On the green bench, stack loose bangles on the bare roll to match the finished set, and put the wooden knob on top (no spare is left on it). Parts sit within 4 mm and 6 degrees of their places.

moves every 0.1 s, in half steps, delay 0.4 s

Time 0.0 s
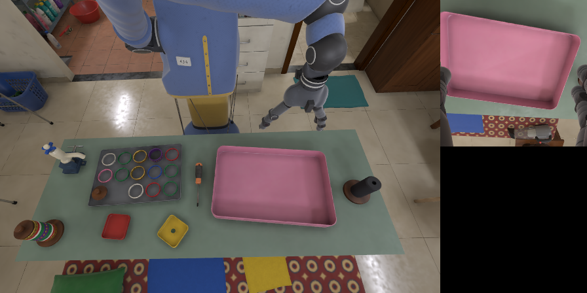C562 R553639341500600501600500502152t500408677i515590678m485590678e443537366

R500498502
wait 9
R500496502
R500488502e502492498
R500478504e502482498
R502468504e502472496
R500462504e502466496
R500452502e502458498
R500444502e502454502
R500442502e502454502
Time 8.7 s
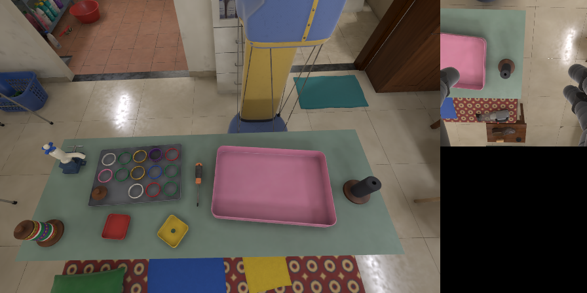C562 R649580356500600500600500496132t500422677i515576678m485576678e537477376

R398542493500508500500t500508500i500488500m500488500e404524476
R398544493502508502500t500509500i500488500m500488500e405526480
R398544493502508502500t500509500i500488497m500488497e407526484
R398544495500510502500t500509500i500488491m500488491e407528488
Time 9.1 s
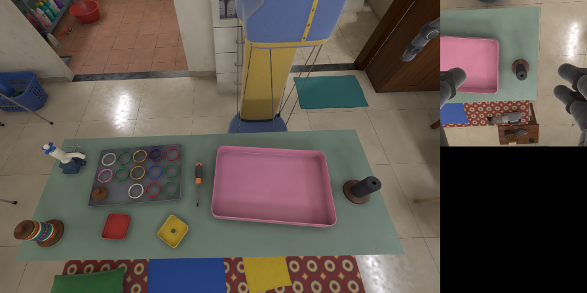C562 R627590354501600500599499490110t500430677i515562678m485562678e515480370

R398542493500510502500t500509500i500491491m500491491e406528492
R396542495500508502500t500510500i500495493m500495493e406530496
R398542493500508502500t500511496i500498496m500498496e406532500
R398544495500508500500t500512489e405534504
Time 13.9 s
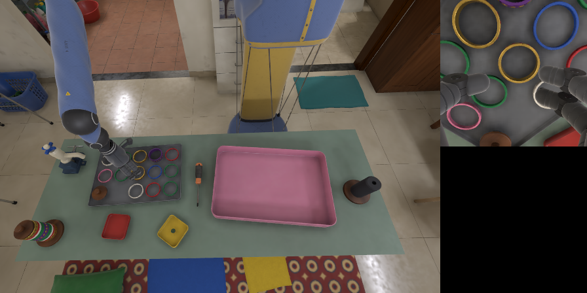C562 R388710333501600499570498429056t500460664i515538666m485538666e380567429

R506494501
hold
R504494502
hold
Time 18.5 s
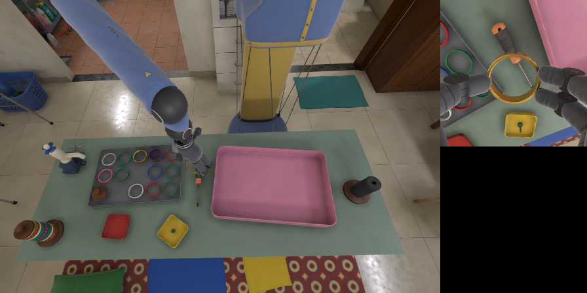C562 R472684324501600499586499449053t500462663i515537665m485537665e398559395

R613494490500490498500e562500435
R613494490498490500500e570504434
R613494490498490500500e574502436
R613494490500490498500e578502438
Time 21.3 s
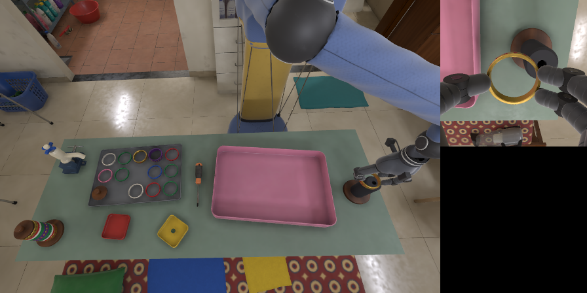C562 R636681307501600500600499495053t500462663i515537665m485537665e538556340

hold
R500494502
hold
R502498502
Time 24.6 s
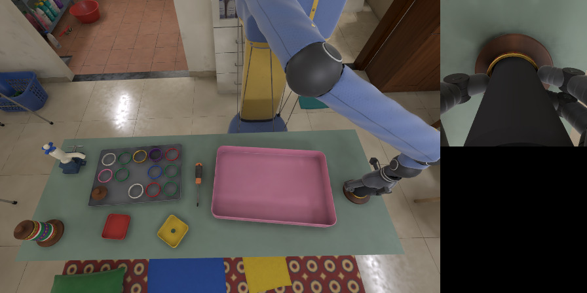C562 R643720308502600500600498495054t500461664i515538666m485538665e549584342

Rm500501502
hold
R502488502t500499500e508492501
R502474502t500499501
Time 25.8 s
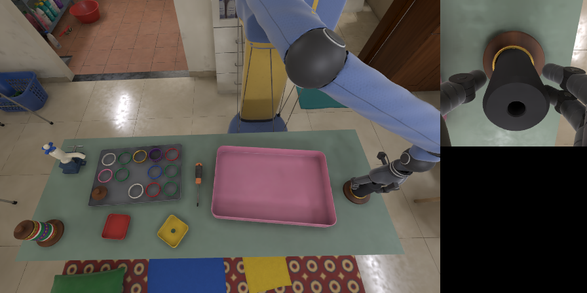C562 R643703308502600499600498495068t500454674i515544675m485545675e545570340

R391480503502490500500t500504495i500501500m500501500
R383492504502488500500t500505500i500497501m500497501e394480491
R383498504502486500500t500499500i500499497m500499497e400482495
R387498504500486500500t500501501i500497499m500497499e404486500
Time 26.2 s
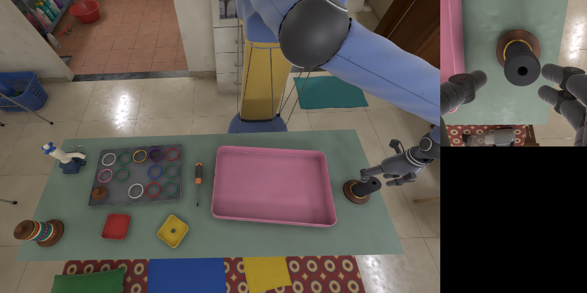C562 R635684309502600499600498498060t500457669i515540670m485540671e533557339

R389500504500486502500t500507499i500494497m500494497e401490503
R387498504502486502500t500499498i500501498m500500498e403488508
R389496504502486500500t500501499i500499499m500499499e403486512
R387498504502486500500t500494500i500504499m500504499e402486516
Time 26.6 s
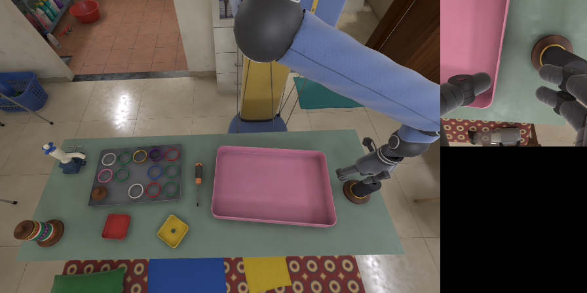C562 R610682309502600500600498508054t500461667i515538668m485538668e509552338

R387500504502486502500t500497499m500502499
R389498504500486502500m500502499
R389498504500486502500e405488526
R389496504500488500500e413488529
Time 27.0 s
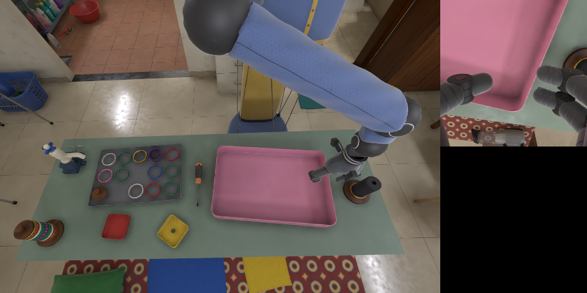C562 R586683309502600500598498518051t500463666i515537667m485536667e488548340

R389498504502488500500e411490532
R389498504502486502500
R389498502500486502500
R389498504500486500500e416494541
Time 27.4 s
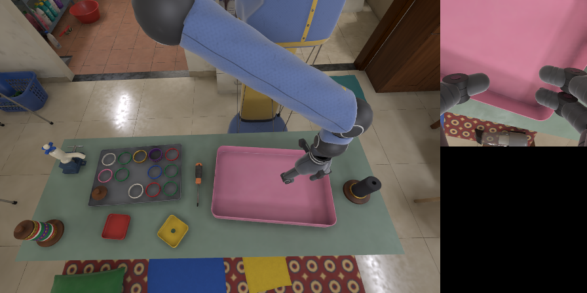C562 R562683310502600500596498528056t500460664i515539666m485539666e468545346

R387498504500486500500e420494543
R389496502500486502500e422494545
R389498504500486502500e420508547
R389498504500488502500e411530553
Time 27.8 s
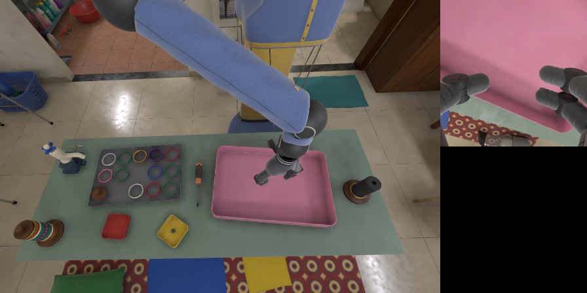C562 R538683310502600500593498537056t500460664i515539666m485539666e449543354

R387498504500488502500
R389498504502486500500
R391496505500486500500e427524558
R391498505500486502500e427532560
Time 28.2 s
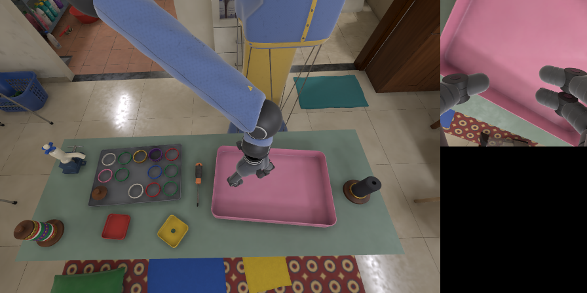C562 R514683310502600500588498547056t500460664i515539666m485539666e430544365

R387498504500486502500e437524557
R389496504500488502500e447510554
R389498504500488502500e451502554
R389498504500486502500e453514552
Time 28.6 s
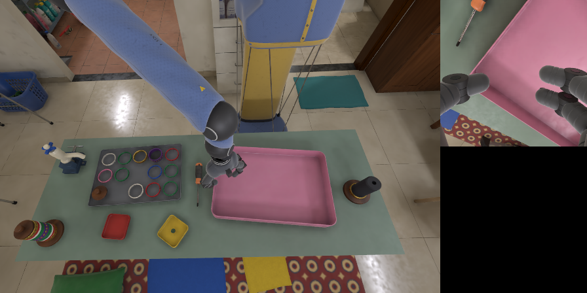C562 R493683311502600501584498555056t500460664i515539666m485539666e418547375

R389498502500486502500e451534554
R389504504500486502500
R389514504500486502500
R391518503500488502500
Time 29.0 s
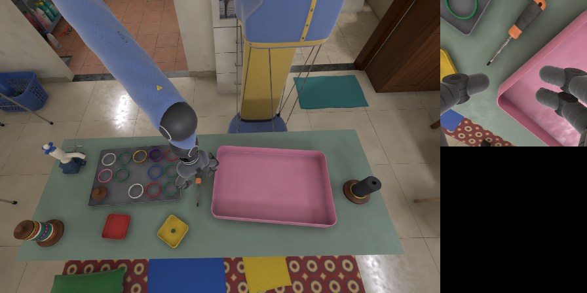C562 R466683311502600501577498564056t500460664i515539666m485539666e403551391

R397532503500488502500
R403544504498486502500e480538526
R415562503498486502500e487546515
R427580504498486502500
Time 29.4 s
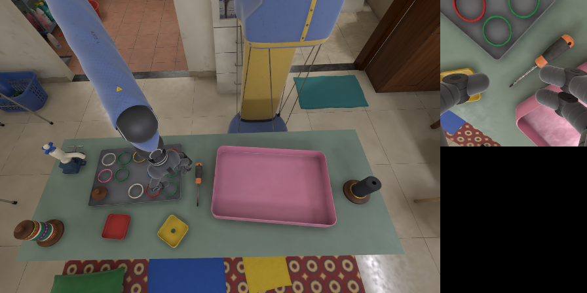C562 R445685312502600501571498571056t500460664i515539666m485539666e396555399

R440590503498488502500
R449592504500492502500
R466578501498496502500
R486558501e505544490
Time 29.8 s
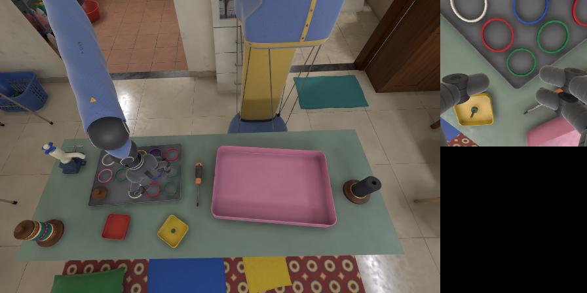C562 R422697312502600502563498578056t500460664i515539666m485539666e391564405

R498532502e500540498
R502510504498500500500e500522496
hold
R504496502
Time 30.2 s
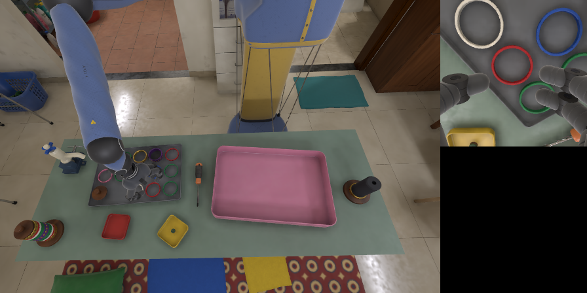C562 R412715312501600502558498581056t500460664i515539666m485539666e392572403

hold
hold
hold
R504494500
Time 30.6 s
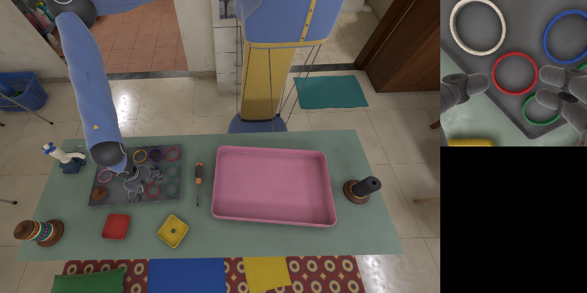C562 R411718312501600501558498581056t500460664i515539666m485539666e392574403

hold
hold
hold
R504512504
R508528505
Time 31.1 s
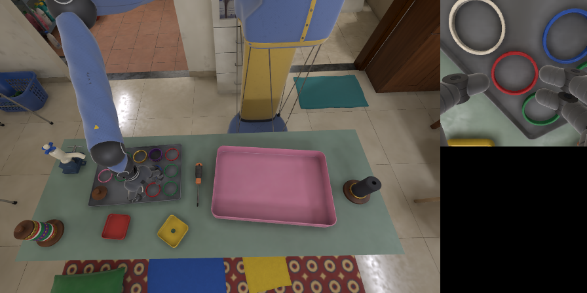C562 R412718312501600501558498581056t500460664i515539666m485539666e392574403

R508534505
R504526502
R502514502
hold
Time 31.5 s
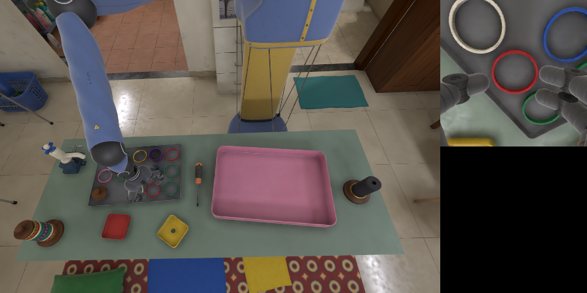C562 R412720312501600501558498581056t500460664i515539666m485539666e393576402

Rt500502500i500498500m500498500
Rt500504499i500496499m500497499
Rt500505499m500496499
hold
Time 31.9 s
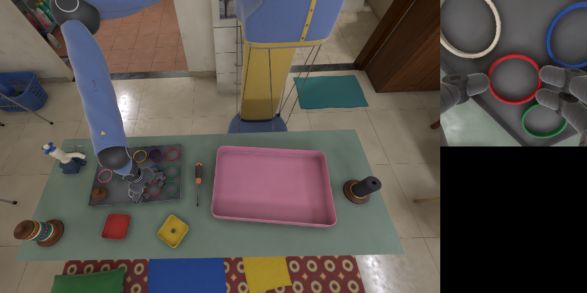C562 R413725312501600501558498581057t500460664i515539666m485539666e393578401

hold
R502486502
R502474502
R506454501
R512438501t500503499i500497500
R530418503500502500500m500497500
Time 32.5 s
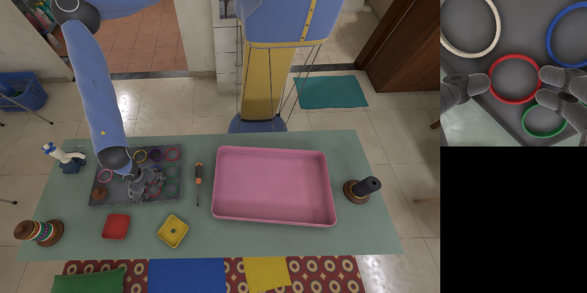C562 R413725312501600501558498581054t500462664i515538665m485538665e393577402

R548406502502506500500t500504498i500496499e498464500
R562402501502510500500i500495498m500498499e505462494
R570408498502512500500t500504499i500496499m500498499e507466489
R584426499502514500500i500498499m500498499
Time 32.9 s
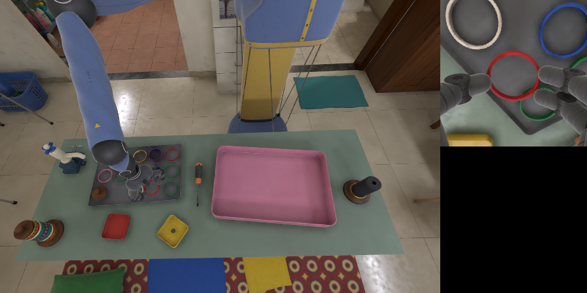C562 R414715312501600500558499581052t500463664i515538666m485536665e391574404

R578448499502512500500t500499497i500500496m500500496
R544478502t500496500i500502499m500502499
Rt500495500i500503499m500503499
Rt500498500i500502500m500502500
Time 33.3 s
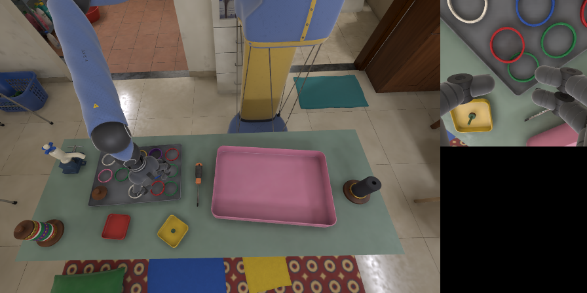C562 R427696312501600500564499577044t500467662i515533664m485533664e391567406

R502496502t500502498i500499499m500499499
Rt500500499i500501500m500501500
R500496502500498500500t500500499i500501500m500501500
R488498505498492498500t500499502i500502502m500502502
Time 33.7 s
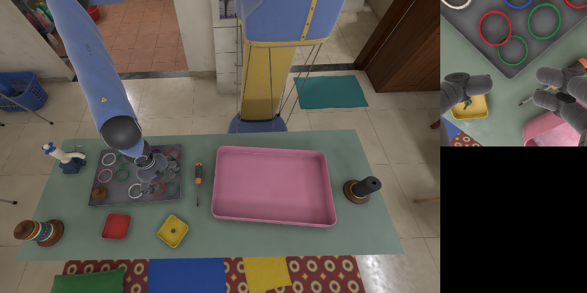C562 R435692312501600501567499574049t500464661i515535662m485535662e392565403

R473500506498484496500t500498503i500503503m500503503
R455504508497474492500t500497504i500503504m500503504
R445514507497466490500t500498502
R435536508497464488500t500499501
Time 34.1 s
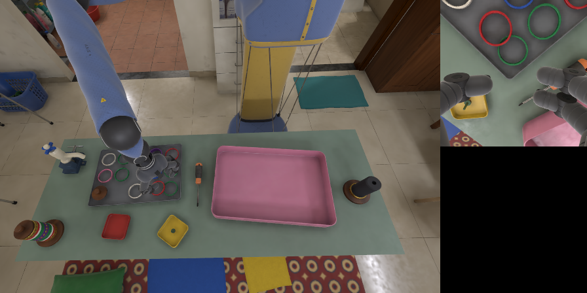C562 R434692312502600501565498576049t500464660i515536662m485536662e392565404

R443556507499466490500
R457572506499474492500e505528490
R476574504499482494500t500498501e510526479
R490564503498490498500
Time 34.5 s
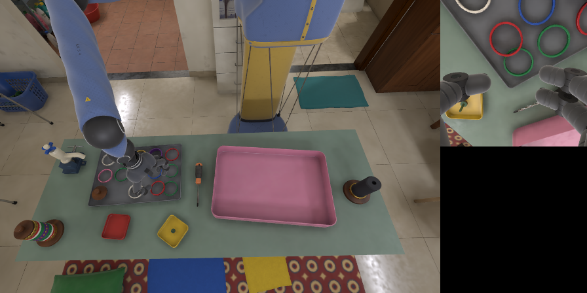C562 R424695313507600500550496587055t500462664i515539666m485539666e389566409

R498546502t500499501
R502522504
hold
hold
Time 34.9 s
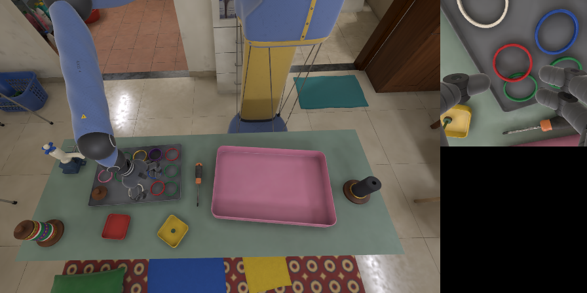C562 R416712313513599502533493594056t500460665i515539666m485539666e390572407

hold
R504508500498494498500
R508520501498488498500
R510530503498486498500
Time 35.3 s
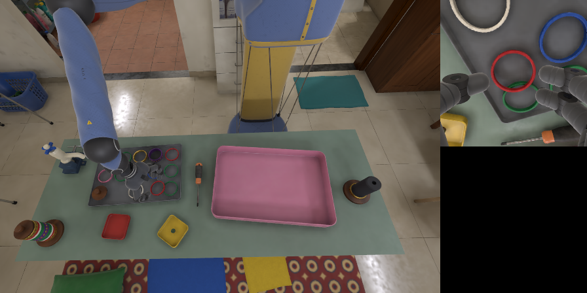C562 R416715314513599502533494594056t500460665i515539666m485539666e390573407

R512532501498488498500
R510528503498492498500
R508520503
R504508502
